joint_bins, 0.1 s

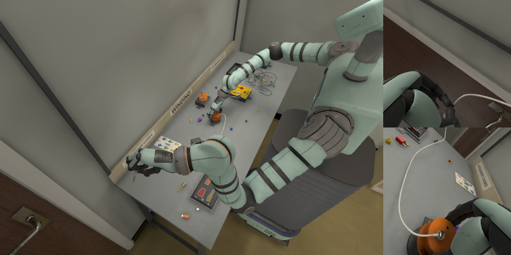R joints 70 33 -84 81 89 -39 4, 497 3 51, 0 -1 -100, 38 92 0, 52, tips 13 7 104, 17 71 105, 4 73 105. L joints 29 46 49 115 50 -101 27, 416 623 461, 51 48 -71, -63 -35 -69, 0, tips 15 -31 91, 16 -45 92, 5 -37 56. Torso joints 298. Base. Camera 163 737 906, 36 -52 -77, -85 -53 -3

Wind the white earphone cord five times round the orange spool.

128 128 128 128 128 128 128 141 128 125 128 128 126 128 128 127 128 128 128 128 128 128 128 128 1 128 128 128 128 128 128 128 128 128 128 128 128 128
